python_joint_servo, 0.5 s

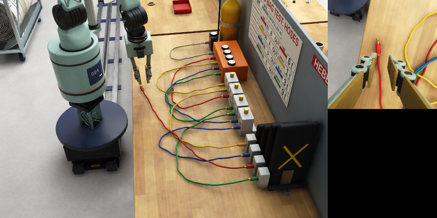R joints 15 26 129 10 28 -155, 565 -114 884, -2 9 -100, 75 65 4, 28. Torso joints 34. Base. Camera 1419 -1261 1895, -41 64 -65, 86 51 -4
arm.servo_j([0.259, 0.448, 2.257, 0.172, 0.489, -2.701])
arm.gripper.move(0.028)
torso.move(0.034)
base.move(0.000, 0.000, 0.000)

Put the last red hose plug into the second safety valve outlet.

arm.servo_j([0.240, 0.452, 2.260, 0.115, 0.558, -2.797])
